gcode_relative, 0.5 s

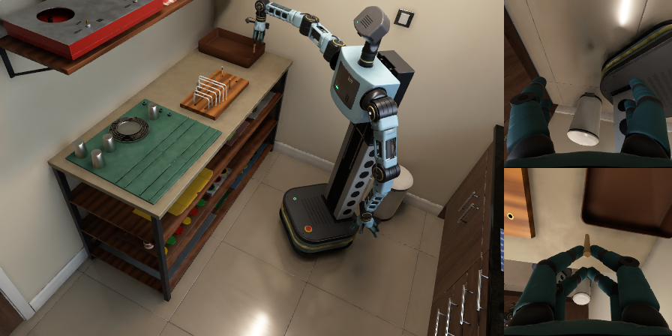R 294 -745 1032, 0 0 -100, -53 -85 0, 4, tips 18 -11 131, 19 9 131, -19 5 130, -19 -6 130. L -64 327 481, -31 -5 -95, 70 -68 -19, 112, tips 19 66 131, 19 -66 131, -19 -66 131, -19 66 131. Base. Camera 1006 1264 2128, -25 -65 -72, -96 27 10

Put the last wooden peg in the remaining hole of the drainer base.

T1 G91 G1 X37.1 Y36.7 Z-9.5 A-0.3 B-0.3 C16.2 S0.0
